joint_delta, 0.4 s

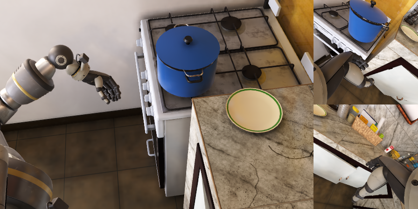R joints 159 19 -72 123 -86 106 -76, 509 30 1112, 0 0 -100, 100 0 0, 81, tips 13 -10 103, 18 89 104, 3 90 105, -11 90 102, -24 88 86. L joints -22 36 88 111 100 -78 55, 368 568 922, 54 -65 -54, -46 -76 46, 34, tips 12 -16 104, 18 -62 105, 3 -63 105, -10 -63 102, -23 -65 91. Torso joints 101. Camera 613 -87 1761, -10 61 -79, 99 12 -3

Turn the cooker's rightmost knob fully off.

R499500499500500500500500 L522477429449486566588500t500500500i500500500m500500500r500500500l500500500
